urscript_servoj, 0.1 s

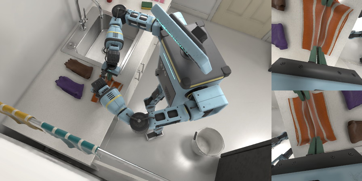R joints 88 49 -93 121 71 -74 21, 399 -171 987, 20 13 -97, 80 -59 9, 2. L joints 88 3 -90 70 86 -79 -61, 475 -62 986, -1 -16 -99, -80 60 -9, 5. Torso joints 521. Base. Camera 497 477 2173, -19 -39 -90, -95 29 7
servoj([1.5286, 0.8505, -1.6248, 2.1142, 1.2330, -1.2931, 0.3632]) # right
rq_move(250) # right
servoj([1.5347, 0.0568, -1.5668, 1.2263, 1.5031, -1.3770, -1.0584]) # left
rq_move(244) # left
set_torso([0.521])
set_base([0.000, 0.000, 0.0000])

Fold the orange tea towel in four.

servoj([1.5320, 0.8507, -1.6223, 2.1159, 1.2355, -1.2978, 0.3646]) # right
servoj([1.5365, 0.0626, -1.5634, 1.2372, 1.5009, -1.3736, -1.0539]) # left
rq_move(250) # left
